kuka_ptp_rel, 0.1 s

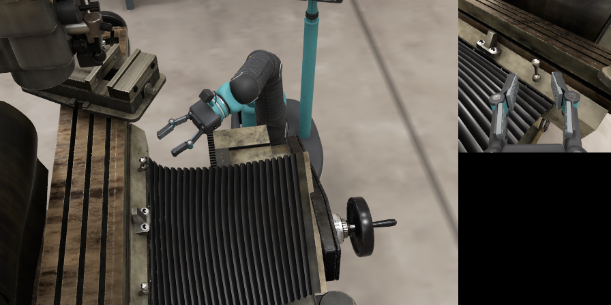R joints 18 12 51 -54 54 -150, 609 -336 1085, 51 -85 -16, -79 -53 30, 46. Torso joints 58. Camera 1580 -246 2106, -67 3 -74, 11 99 -5

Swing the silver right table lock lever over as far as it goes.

PTP_REL {A1 0.17, A2 0.09, A3 -0.06, A4 0.13, A5 -0.13, A6 -0.08}
